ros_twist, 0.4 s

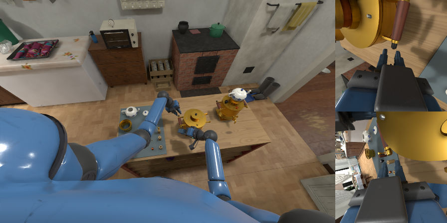R 473 15 166, 26 73 -63, 16 -68 -72, 22. L 624 67 165, 13 -48 -87, -33 80 -50, 23. Base. Head 14 56. Camera 99 17 945, 55 14 -83, 25 -97 0

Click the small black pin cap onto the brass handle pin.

right_twist: {linear: {x: 0.010, y: 0.000, z: -0.002}, angular: {x: -0.61, y: 0.16, z: 0.33}}
right_gripper: {position: 0.022}
left_twist: {linear: {x: 0.000, y: 0.000, z: -0.001}, angular: {x: 0.00, y: 0.00, z: 0.00}}
left_gripper: {position: 0.023}
cmd_vel: {linear: {x: 0.000, y: 0.000}, angular: {z: 0.000}}
head: {pan: 0.00, tilt: 0.00}
